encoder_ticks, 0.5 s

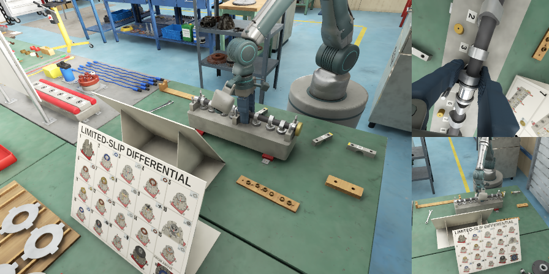R joints 27 22 109 9 49 55, 490 -195 103, 5 11 -99, 100 3 5, 34. Torso joints 83. Base. Camera 1151 114 633, -61 -46 -64, -56 83 -7
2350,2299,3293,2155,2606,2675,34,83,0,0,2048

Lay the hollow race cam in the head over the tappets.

2350,2303,3291,2154,2605,2673,48,83,0,0,2048
